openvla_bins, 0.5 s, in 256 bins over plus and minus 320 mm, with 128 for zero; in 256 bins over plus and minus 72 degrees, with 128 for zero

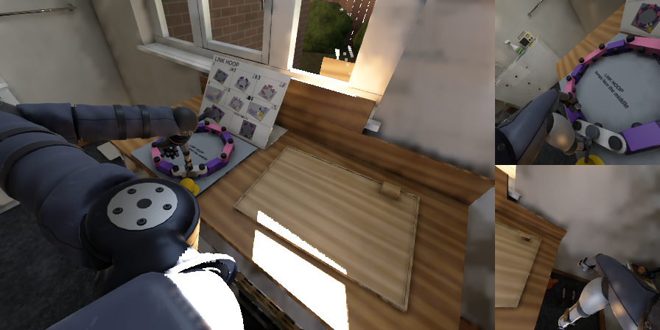R 426 101 218, 0 73 68, 83 -38 41, 96, tips 15 -12 123, 21 106 124, 4 106 125, -13 107 122, -28 104 102. L -228 -20 711, 1 73 68, 76 43 -48, 59, tips 15 -10 124, 24 -83 126, 6 -84 125, -10 -41 63, -21 -39 59. Head 56 43. Camera 1284, 0 -73 -68

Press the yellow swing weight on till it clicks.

128 128 128 128 128 128 255 128 128 128 128 128 128 128 128 128 128 128 128 128 128 128 127 125 131 128 128 128 155 128 128 128 128 128 128 128 128 128 128 128 129 128 128 128 128 128
